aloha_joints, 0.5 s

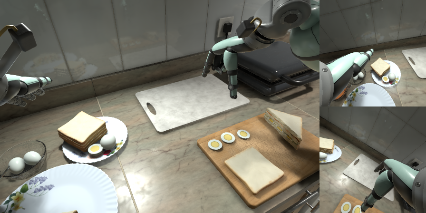R joints 67 36 -48 110 47 -98 56, 585 -151 188, 0 9 -100, 100 -2 0, 72, tips 15 -12 123, 15 106 124, 6 44 74, -10 40 66. L joints 60 44 -35 105 54 -91 61, 609 235 203, 3 -36 -93, -97 -25 6, 28, tips 56 -104 74, 27 -141 100, 4 -153 102, -17 -145 97. Torso joints 436. Camera 252 157 444, 74 -31 -60, -42 -91 -4
[1.041, 0.776, -0.614, 1.837, 0.949, -1.587, 1.061, 0.30, 0.056, -0.104, 0.074, 0.027, -0.141, 0.100, 0.004, -0.153, 0.102, -0.017, -0.145, 0.097, 1.162, 0.624, -0.843, 1.915, 0.826, -1.710, 0.970, 0.75, 0.015, -0.012, 0.123, 0.015, 0.106, 0.124, 0.006, 0.044, 0.074, -0.010, 0.040, 0.066, 0.436]

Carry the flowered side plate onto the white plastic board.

[0.912, 0.746, -0.499, 1.805, 0.932, -1.464, 1.318, 0.30, 0.056, -0.104, 0.074, 0.027, -0.143, 0.097, 0.004, -0.153, 0.102, -0.017, -0.145, 0.097, 1.156, 0.438, -0.900, 1.724, 0.709, -1.605, 1.010, 0.75, 0.015, -0.012, 0.123, 0.015, 0.106, 0.124, 0.006, 0.043, 0.075, -0.010, 0.039, 0.067, 0.436]
